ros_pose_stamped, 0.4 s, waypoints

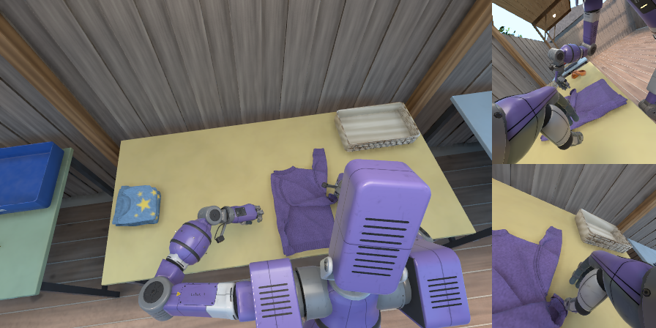R 468 -180 842, -7 5 -100, 85 -53 -9, 27, tips 15 26 124, 21 68 125, 4 68 125, -13 68 121. L 356 208 903, 4 -26 -97, -17 95 -26, 21, tips 15 -29 124, 21 -65 125, 4 -65 125, -13 -65 122. Base. Camera 37 216 1943, 49 0 -87, -11 -99 -6
right_pose: {position: {x: 0.4680, y: -0.1801, z: 0.8425}, orientation: {x: -0.874, y: -0.484, z: 0.018, w: 0.039}}
right_gripper: {position: 0.0273}
right_thumb: {thumb_x: 0.0152, thumb_y: 0.0256, thumb_z: 0.1242}
right_index: {index_x: 0.0211, index_y: 0.0679, index_z: 0.1254}
right_middle: {middle_x: 0.0042, middle_y: 0.0680, middle_z: 0.1251}
right_ring: {ring_x: -0.0128, ring_y: 0.0685, ring_z: 0.1212}
left_pose: {position: {x: 0.3562, y: 0.2080, z: 0.9033}, orientation: {x: -0.089, y: 0.987, z: -0.131, w: 0.009}}
left_gripper: {position: 0.0207}
left_thumb: {thumb_x: 0.0150, thumb_y: -0.0291, thumb_z: 0.1241}
left_index: {index_x: 0.0209, index_y: -0.0646, index_z: 0.1253}
left_middle: {middle_x: 0.0041, middle_y: -0.0650, middle_z: 0.1249}
left_ring: {ring_x: -0.0130, ring_y: -0.0653, ring_z: 0.1215}
base: {forward: 0.0000, left: 0.0000, turn_left: 0.000}

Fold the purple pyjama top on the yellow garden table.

right_pose: {position: {x: 0.4658, y: -0.1731, z: 0.8041}, orientation: {x: -0.884, y: -0.463, z: 0.030, w: 0.060}}
right_thumb: {thumb_x: 0.0153, thumb_y: 0.0256, thumb_z: 0.1242}
right_index: {index_x: 0.0210, index_y: 0.0672, index_z: 0.1255}
right_middle: {middle_x: 0.0046, middle_y: 0.0675, middle_z: 0.1256}
left_pose: {position: {x: 0.3562, y: 0.2081, z: 0.9033}, orientation: {x: -0.089, y: 0.987, z: -0.131, w: 0.010}}
left_thumb: {thumb_x: 0.0151, thumb_y: -0.0284, thumb_z: 0.1237}
left_middle: {middle_x: 0.0041, middle_y: -0.0651, middle_z: 0.1249}
left_ring: {ring_x: -0.0129, ring_y: -0.0654, ring_z: 0.1216}
base: {forward: -0.0002, left: 0.0001, turn_left: 0.000}
